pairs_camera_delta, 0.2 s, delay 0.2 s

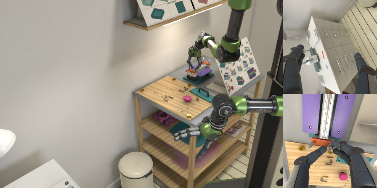R 378 -189 1929, 9 85 53, 85 21 -49, 14, tips 0 -16 145, 12 15 146, -12 15 146. L 197 221 1143, -73 59 35, 69 61 39, 126, tips 0 75 145, 12 -74 147, -12 -74 147. Base. Camera 996, -6 -85 -52

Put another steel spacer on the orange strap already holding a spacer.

R: position x=-6 y=-1 z=-48 rotation rx=-1.1 ry=-12.5 rz=-7.3 grip=+11 thumb thumb_x=+0 thumb_y=-5 thumb_z=+0 index index_x=+0 index_y=+6 index_z=+0 middle middle_x=+0 middle_y=+6 middle_z=+0 | L: position x=+0 y=+0 z=+0 rotation rx=+0.1 ry=+0.0 rz=+0.0 index index_x=+0 index_y=+0 index_z=+0 middle middle_x=+0 middle_y=+0 middle_z=+0 | base forward=+0 left=+0 turn_left=+0.0
